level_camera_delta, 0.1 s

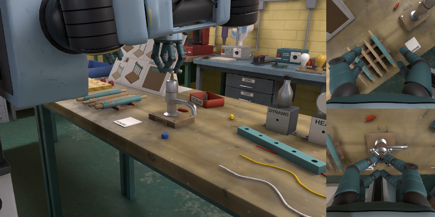R 15 139 857, 0 100 0, 68 0 -74, 14, tips 19 -14 131, 19 17 132, -19 5 128, -19 -7 128. L -171 126 1020, 41 91 3, 9 0 -100, 81, tips 18 48 131, 19 -48 131, -19 -48 131, -19 48 131. Base. Camera 1174, 0 30 95, 100 -1 0

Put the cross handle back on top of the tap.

R500506499500500500486t500509496i500484494m500494497r500506497 L500500500500500500501t500500500i500500500m500500500r500500500
